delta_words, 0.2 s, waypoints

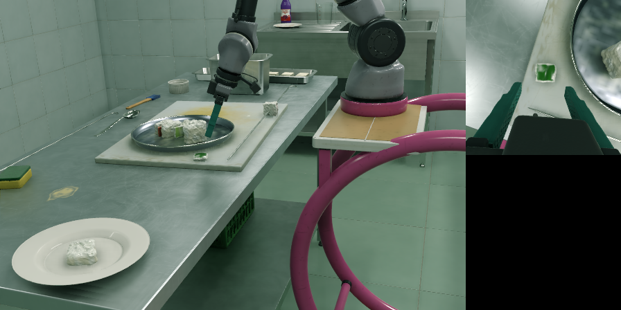R -86 468 1504, -36 93 2, 7 0 100, 62. Camera 1436, -2 34 94, 100 5 0

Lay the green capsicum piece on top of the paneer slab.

R left 3 down 8 away 1 tipaway 0
